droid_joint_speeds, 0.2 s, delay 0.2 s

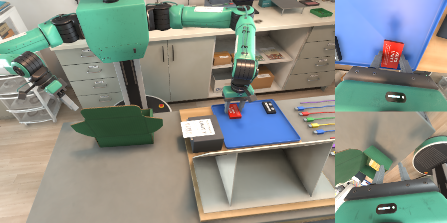R joints 83 62 -74 121 -85 73 -70, 524 -205 129, 19 42 -89, -73 -54 -41, 41. L joints 96 64 -102 91 93 -83 18, 605 457 33, 0 0 -100, -14 -99 0, 49. Torso joints 509. Base. Camera 1164 92 659, -70 9 -71, 18 98 -5

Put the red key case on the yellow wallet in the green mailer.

[0.00, 0.00, 0.00, 0.00, 0.00, 0.00, 0.00, 0.63, 0.22, 0.00, 0.18, 0.01, 0.10, -0.38, 0.00, 0.60, 0.000, 0.000, 0.000, 0.00]
